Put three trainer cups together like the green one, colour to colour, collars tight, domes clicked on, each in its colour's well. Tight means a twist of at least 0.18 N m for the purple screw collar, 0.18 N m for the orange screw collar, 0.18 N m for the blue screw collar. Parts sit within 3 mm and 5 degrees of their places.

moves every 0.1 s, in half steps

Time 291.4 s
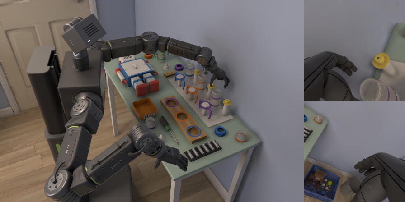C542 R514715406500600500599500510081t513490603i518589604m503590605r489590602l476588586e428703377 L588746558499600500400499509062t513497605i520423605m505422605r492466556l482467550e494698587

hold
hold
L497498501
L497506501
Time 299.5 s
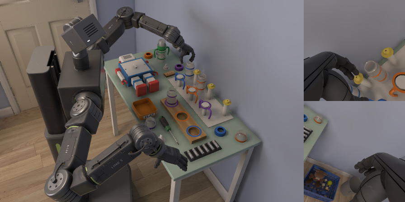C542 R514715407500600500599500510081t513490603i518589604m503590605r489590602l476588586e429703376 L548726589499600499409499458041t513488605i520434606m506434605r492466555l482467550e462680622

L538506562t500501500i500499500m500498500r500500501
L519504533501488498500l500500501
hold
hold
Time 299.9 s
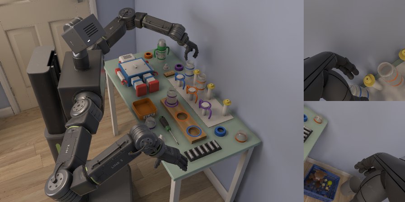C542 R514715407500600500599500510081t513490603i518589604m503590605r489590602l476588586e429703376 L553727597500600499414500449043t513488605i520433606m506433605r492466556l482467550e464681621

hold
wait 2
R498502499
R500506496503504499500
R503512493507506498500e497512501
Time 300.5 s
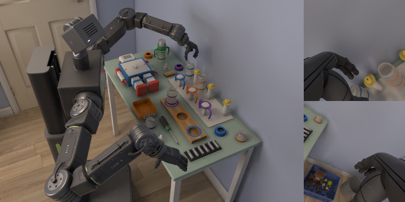C542 R514715406500600500600500510081t513490603i518589604m503590605r489590602l476588586e428703377 L553727597500600500414500449043t513489605i520433606m506433605r492466556l482467550e464681621

R504520489510508495500e492522503
R507528488515510495500e490530505
R511534487517512494500e487536506
R513544488520514493500e490544509
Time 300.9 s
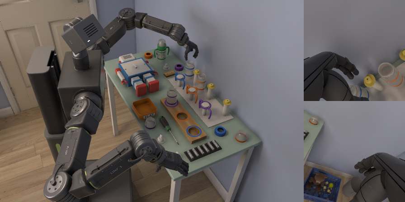C542 R515720405502600508600498504081t513490603i518589604m503590605r489590602l476588586e427708377 L553727597500600500414500449043t513489605i520433606m506433605r492466556l482467550e464681621

R518552492524516492500e491554512
R522562500527516491500e494564515
R529570509532514491500e499572519
R535578525534512490500e506580524
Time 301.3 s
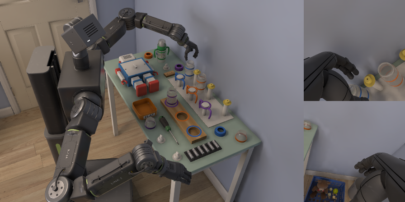C542 R519729404508597522600493495081t513490603i518589604m503590605r489590602l476588586e425717379 L553727597500600500414500449043t513489605i520433606m506433605r492466556l482467550e464681621

R543582543539510489500e514586529
R552584566541506488500e527592536
R560582593544502487500e539596543
R570576622546496486500e555598552
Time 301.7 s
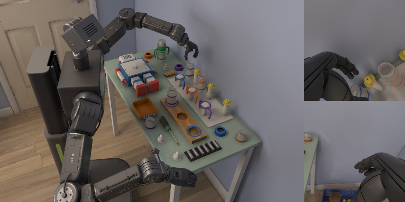C542 R528743414514589543599490489081t513490603i518589604m503590605r489590602l476588586e429732385 L553727597500600500414500449043t513489605i520433606m506433605r492466556l482467550e464681621

R575566654546492486500e571596560
R576552683546484488500e589590568
R577536709544478492500e608580575
R572520726542470497500e627564582
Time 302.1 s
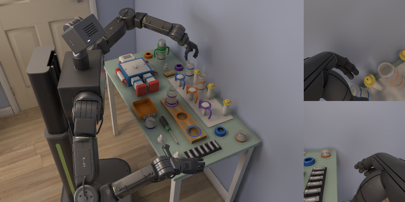C542 R540753442515574565599487493081t513490603i518589604m503590605r489590602l476588586e442747395 L553727597500600500414500449043t513489605i520433606m506433605r492466556l482467550e464681621

R565506739535464505500e642542586
R553494742524458510500e653518591
R538486741513454511500e658492590
R524480733501452509500e658468590
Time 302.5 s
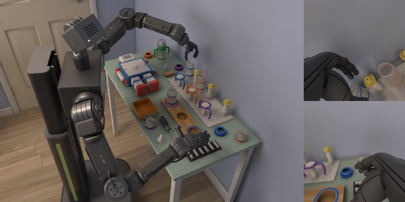C542 R549753481496563578599491513081t513490603i518589604m503590605r489590602l476588586e466751409 L553727597500600500414500449043t513489605i520433606m506433605r492466556l482467550e464681621

R509476721489454506500e652444590
R499476699478456502500e643424589
R493478676468460498500e631406586
R494484646460466493500e618392583
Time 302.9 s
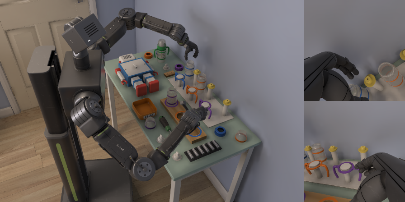C542 R550750516475569568592496538081t513490603i518589604m503590605r489590602l476588586e489741424 L553727597500600500414500449043t513489605i520433606m506433605r492466556l482467550e464681621

R500488614453472488500e601382576
R508492583451478483500e585376572
R519492555450486480500e569374566
R529490531449492478500e552376559
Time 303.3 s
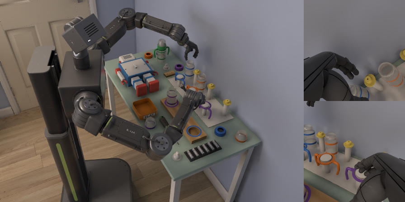C542 R550749532472586543586502552081t513490603i518589604m503590605r489590602l476588586e505722436 L553727597500600500414500449043t513489605i520433606m506433605r492466556l482467550e464681621

R539486509452498475500e539384554
R548480493455502473500e528390550
R552474482459504473500e519398544
R551468475463506475500e511410539 Le503496497
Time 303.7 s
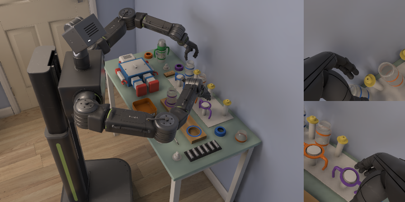C542 R558747532485597519586503552081t513490603i518589604m503590605r489590602l476588586e510703444 L553727597500600500414500449043t513489605i520433606m506433605r492466556l482467550e464681621

R548466472468506477500e505422532
R541466473475508482500e500436526
R531472476481506484500e500452522
R522478483487504489500e499468514
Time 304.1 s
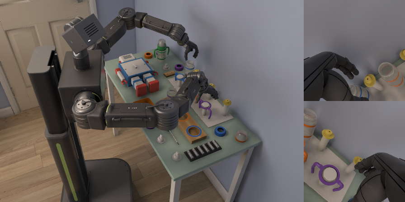C542 R566743527497600503588501548081t513490603i518589604m503590605r489590602l476588586e510692448 L553727597500600499414500449043t513489605i520433606m506433605r492466556l482467550e464680621

R511486487492502493500
R505494493
hold
hold
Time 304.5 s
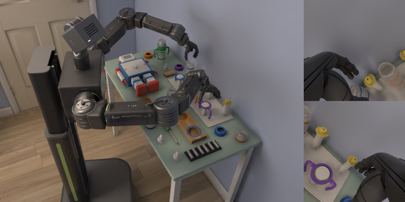C542 R568741526500600500588500547081t513490603i518589604m503590605r489590602l476588586e510689448 L553727597500600499414500449043t513489605i520433606m506433605r492466556l482467550e464680621

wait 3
R495498496
hold
R495496496
hold
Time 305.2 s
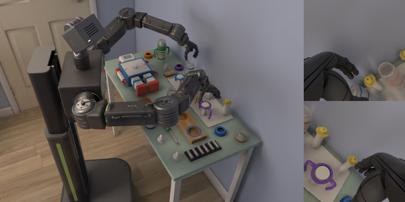C542 R568741526500600500588500547081t513490603i518589604m503590605r489590602l476588586e510689448 L553727597500600499414500449043t513489605i520433606m506433605r492466556l482467550e464680621

hold
hold
R503518520500502500500t500502501i500498501m500497500r500497500l500498501
R511536543500504500500i500499500m500499500r500495500l500497502
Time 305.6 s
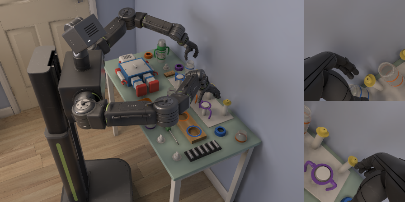C542 R568742527500600500588500547081t513491604i518588605m503588605r490588602l476587586e510690449 L553727597500600500414500449043t513489605i520433606m506433605r492466556l482467550e464680621

R517556565500506500500t500507502i500497501m500498500
R518564574500506500500t500503501i500497501m500497500
R516566569501506498500t500506501i500497501m500499500
R512560556t500499500m500498500
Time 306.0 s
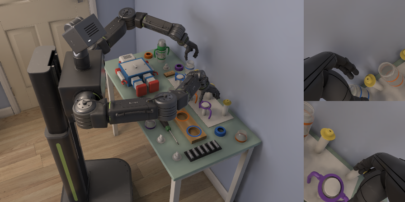C542 R571753539499600500590501544077t513497605i518585606m503586605r490585602l476585588e510696463 L553727597500600499414500449043t513489605i520433606m506433605r492466556l482467550e464680621

R506542535t500502500
R502522516501502498500t500497499
Rm500499500
hold
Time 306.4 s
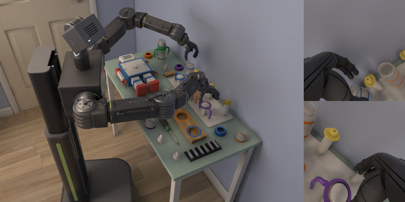C542 R572757542500600500590500543078t513494604i518584606m503585605r490585602l476585588e509700469 L553727597500600500414500449043t513489605i520433606m506433605r492466556l482467550e464680621

hold
hold
R493512497
R490526498
R490536498
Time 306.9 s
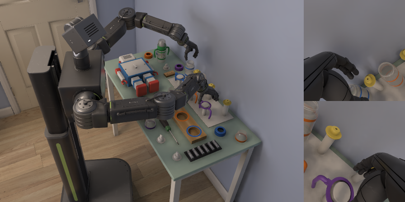C542 R571759542500600500590500543078t513494604i518584606m503585605r490585602l476585588e509701469 L553727597500600499414500449043t513489605i520433606m506433605r492466556l482467550e464680621

R494540500
R496536499e494536509
R496532499t500504500i500499499m500497500r500497500l500498501e493538506
R497522497t500510500i500494499m500491500r500492500l500493503e494532504
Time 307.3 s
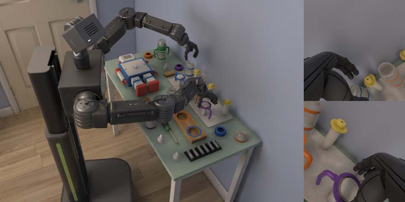C542 R571765542500600500590500543074t513496604i518583606m503583605r490583602l476584588e508706470 L553727597500600499414500449043t513489605i520433606m506433605r492466556l482467550e464680621

R497516497t500513500i500489499m500488500r500488500l501491504e496524505
Rt500511500i500488500m500489500r500489500l501492503e498514506
Rt500505500i500497500m500498500l500494501
Rt500509500i500497501m500499500r500496500l500495500
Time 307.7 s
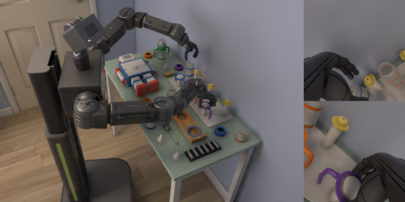C542 R571767542500600500590500543057t513505604i518574605m503574605r490571602l477573592e508709470 L553727597500600499414500449043t513489605i520433606m506433605r492466556l482467550e464680621

Rt500511500m500499500
Ri500495500m500496500r500498500l500498500
Ri500494500m500495500
R496480499
R496448499500498500500
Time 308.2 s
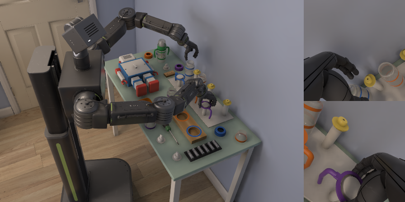C542 R571766542500600500590500543056t513506605i518574605m503574605r490570602l477570592e508709470 L553727597500600499414500449043t513489605i520433606m506433605r492466556l482467550e464680621

R489412500500494500500
R481386503500492500500
R468376509500490500500
R453376516500490500500
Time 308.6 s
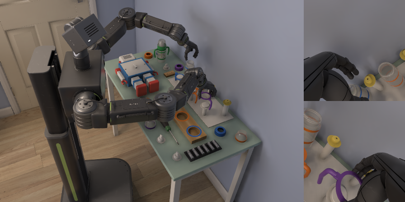C542 R568748544500600500588500547056t513506605i518574605m503574605r490570602l477570592e509701467 L553727597500600499414500449043t513489605i520433606m506433605r492466556l482467550e464680621

R440382521500490500500e502434490
R424390528500490500500
R414398533499490502500
R404408535499488502500
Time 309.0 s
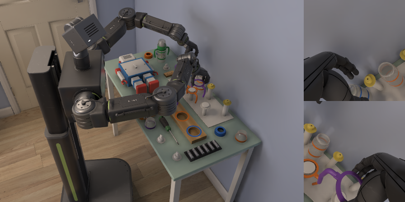C542 R556730548500600500586500552056t513506605i518574605m503574605r490570602l477570592e510690465 L553727597500600499414500449043t513489605i520433606m506433605r492466556l482467550e464680621

R398420539499488502500
R392432544502488501500e488440515
R391458543502490501500e488448519
R396490541500492500500e489464522
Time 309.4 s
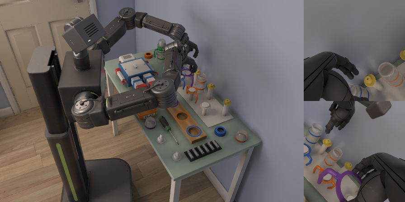C542 R539721556501600500582499557056t513506605i518574605m503574605r490570602l477570592e508682466 L553727597500600499414500449043t513489605i520433606m506433605r492466556l482467550e464680621

R410528533499492502500e496496522
R428566525499490502500e501522520
R448596518499490502500
R465616512500490500500
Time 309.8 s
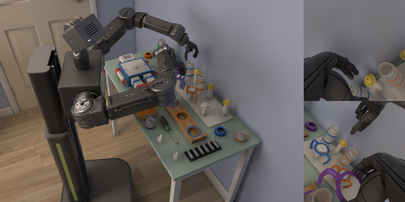C542 R528731560500600500579500561056t513506605i518574605m503574605r490570602l477570592e508683469 L553727597500600499414500449043t513489605i520433606m506433605r492466556l482467550e464680621

R478618506500490500500
R486612503502492501500
R492586499502494501500
R494552498
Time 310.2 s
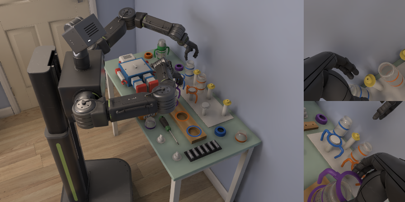C542 R526749561500600500577500564056t513506605i518574605m503574605r490570602l477570592e509693470 L553727597500600499414500449043t513489605i520433606m506433605r492466556l482467550e464680621

R497522497500498500500
hold
hold
hold
R497510497
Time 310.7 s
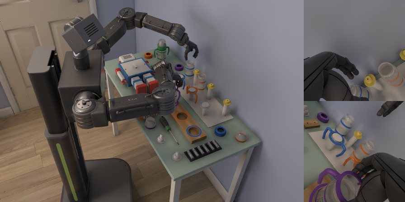C542 R526750561500600500576500565056t513506605i518574605m503574605r490570602l477570592e509695470 L553727597500600499414500449043t513489605i520433606m506433605r492466556l482467550e464680621

R497520497
R497530497
R497534497
R496530499e499532504
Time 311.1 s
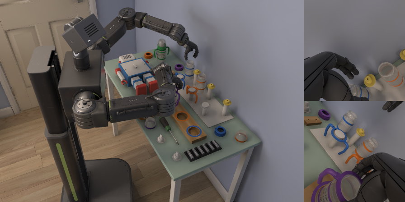C542 R526755561500600500576500565056t513506605i518574605m503574605r490570602l477570592e509698470 L553727597500600499414500449043t513489605i520433606m506433605r492466556l482467550e464680621

R498522499e499534504
R496516499e498534499
R499512497e498528499
hold
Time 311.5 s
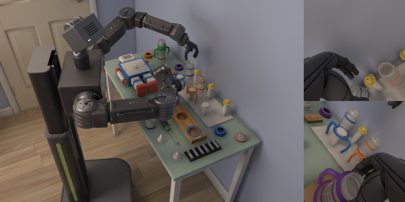C542 R526758561500600500576500565056t513506605i518574605m503574605r490570602l477570592e509702470 L553727597500600499414500449043t513489605i520433606m506433605r492466556l482467550e464680621

Ri499495500m501496500
hold
hold
R497500497t500505500i500498500m500498500 L509510506500512500500
R497502497t500501500i501500500m499500500r500500501 L518524516500526500500
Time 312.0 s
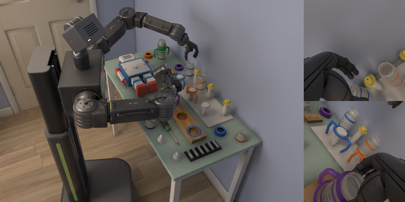C542 R526758561500600500576500565056t513506605i518574605m504574606r490570602l477570592e509703470 L553727597500600499413500450043t513489605i520433606m506433605r492466556l482467550e464680621

Rt500499500i500501500m500501500r500501500l500501500 L525536523500538500500
R498498499t500498500i500502500m500502500r500502500l500502500 L530542527501546498500
Rt500498500i500502500m500502500r500503499l500502500 L533544530501548498500
R498490499t500497500i500503500m500503500r500504500l501501500 L533546530501550498500r500500499
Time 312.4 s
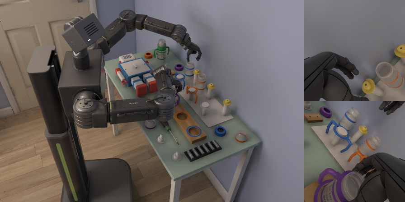C542 R526759561500600500576500565060t513504604i518576605m503576606r489572602l477572592e509704470 L558734602499600499404499472043t513489605i520433606m506433605r492466556l482467550e464685622

R499464497500502500500t500493500i500506500m500506500r500511500l500510497 L533546530501550498500
R498436493500506500500l500510497 L532548528501550498500
R503410477500512500500 L532550528501550498500
R509400456500520500500t500497500i500502500m500502500r500503500l500504499e505428470 L530550527501550498500
